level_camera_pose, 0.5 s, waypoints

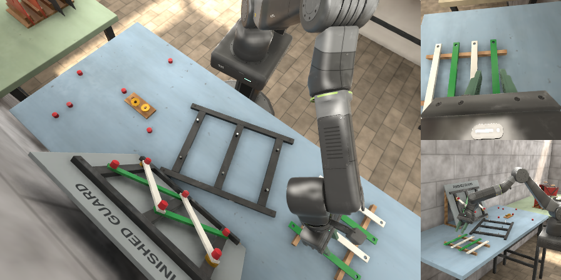R 347 637 -8, 53 74 -41, -62 1 -79, 38. Camera 1564, 5 91 40, 100 -5 0
R587659248553574459438501421038

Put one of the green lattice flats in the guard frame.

R592666241552575458436500423038
